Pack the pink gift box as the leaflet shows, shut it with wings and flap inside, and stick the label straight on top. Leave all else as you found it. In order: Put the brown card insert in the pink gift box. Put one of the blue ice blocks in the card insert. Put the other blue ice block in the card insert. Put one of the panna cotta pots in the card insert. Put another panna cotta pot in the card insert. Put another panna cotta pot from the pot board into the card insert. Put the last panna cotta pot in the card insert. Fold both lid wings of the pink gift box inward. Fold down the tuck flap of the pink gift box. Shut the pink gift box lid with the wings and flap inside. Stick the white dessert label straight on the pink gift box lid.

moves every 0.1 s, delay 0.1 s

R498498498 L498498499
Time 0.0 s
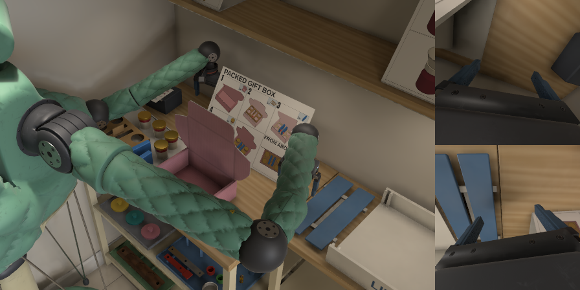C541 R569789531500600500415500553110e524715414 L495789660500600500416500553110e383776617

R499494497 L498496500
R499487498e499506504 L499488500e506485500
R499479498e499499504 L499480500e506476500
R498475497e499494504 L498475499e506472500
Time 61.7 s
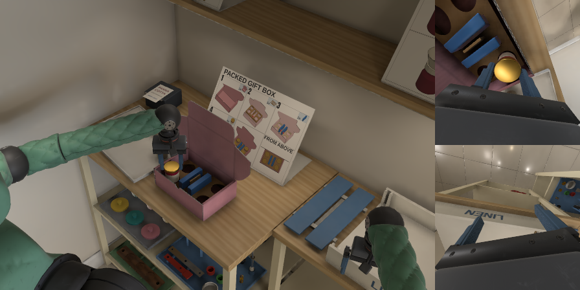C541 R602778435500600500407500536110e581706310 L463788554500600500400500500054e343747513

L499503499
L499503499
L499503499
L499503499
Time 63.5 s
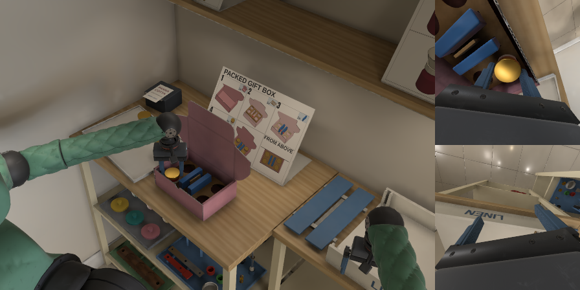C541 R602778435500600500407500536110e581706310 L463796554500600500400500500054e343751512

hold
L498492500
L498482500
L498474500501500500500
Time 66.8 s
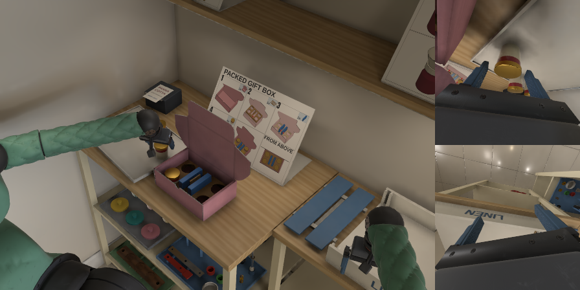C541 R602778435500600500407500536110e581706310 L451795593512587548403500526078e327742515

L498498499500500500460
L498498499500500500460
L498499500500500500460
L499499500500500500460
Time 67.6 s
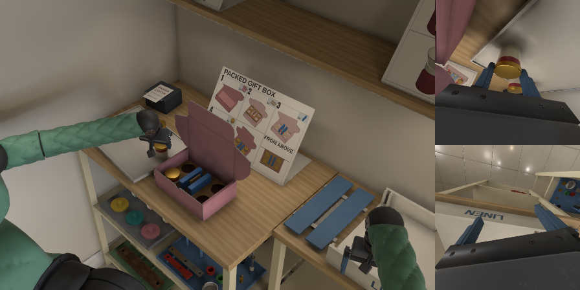C541 R602778435500600500407500536110e581706310 L451795593513587548403500526054e327743515

hold
hold
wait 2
L499487499
L500474498500499500500
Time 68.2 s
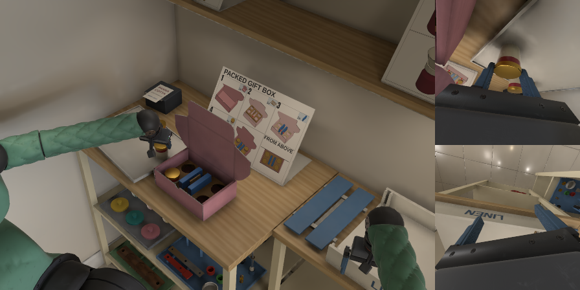C541 R602778435500600500407500536110e581706310 L451795593512587548403500526054e327743515

L505463491500497500500
L513459482500495500500e517488507
L521459475501493500500e525489507
L527465469501492500500e533494505
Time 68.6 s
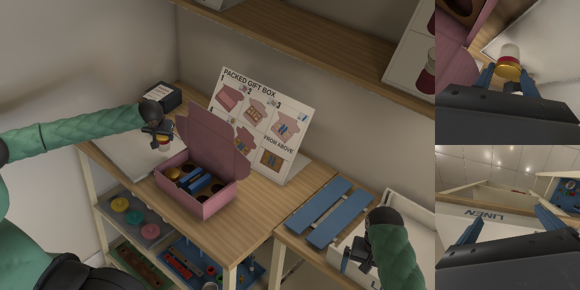C541 R602778435500600500407500536110e581706310 L454782589511587548402500522054e329739517

L531476464500492500500e537499502
L532485462500492500500e540503500
L529499467500492500500e537508496
L525509476500493499500e536510494
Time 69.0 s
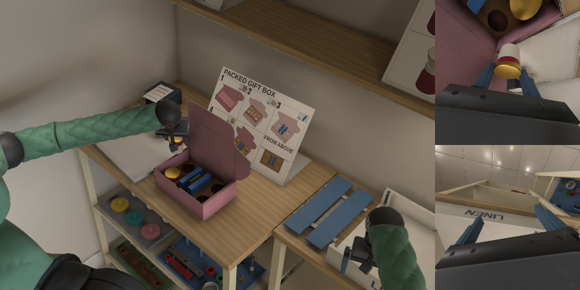C541 R602778435500600500407500536110e581706310 L468771573504587550400500508054e341737518

L519521487500494499500e531512493
L513529496500495500500e526514492
L506525500e518511493
L501517499e511507495
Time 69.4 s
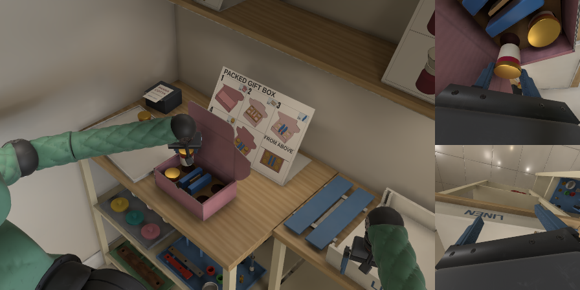C541 R602778435500600500407500536110e581706310 L476782568499587550400500500054e351742516

L498511499
L498507499
L499503499
hold
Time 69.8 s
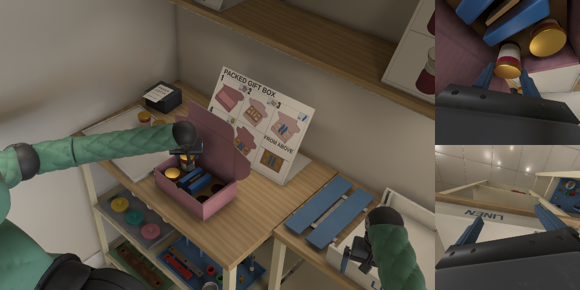C541 R602778435500600500407500536110e581705310 L476787568500587550400500500054e352745514

hold
hold
L499499500
L499501501
L499502501
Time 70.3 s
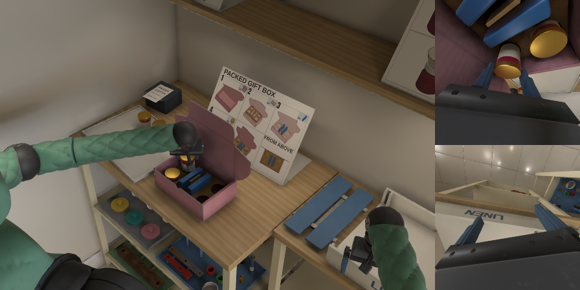C541 R602778435500600500407500536110e581706310 L477788568500587550400500500054e352745514

L498503500
L498504499
L499504499
L499504499
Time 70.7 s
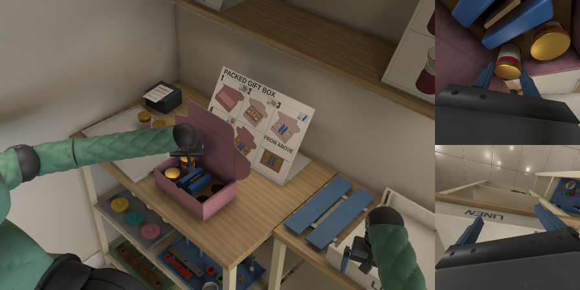C541 R602778435500600500407500536110e581706310 L476790569500587550400500500054e352746513

L499504499
L498504499
L498503499
L498504499
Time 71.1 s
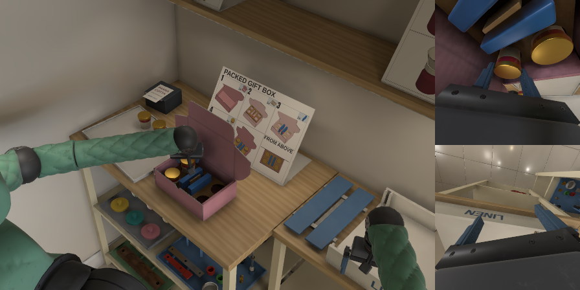C541 R602778435500600500407500536110e581706310 L477792569500587550400500500054e353747513

L499504499
L499503499
L499503500
L499502500
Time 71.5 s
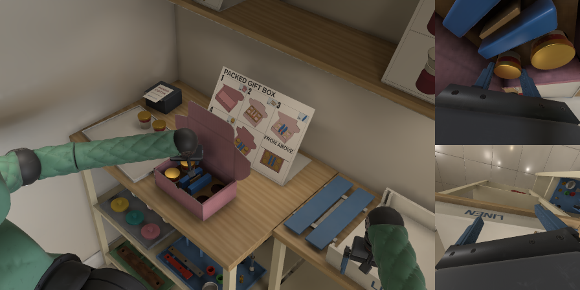C541 R602778435500600500407500536110e581706310 L477795569500587550400500500054e353748512

L499500499
hold
hold
hold
L499498500500500499510
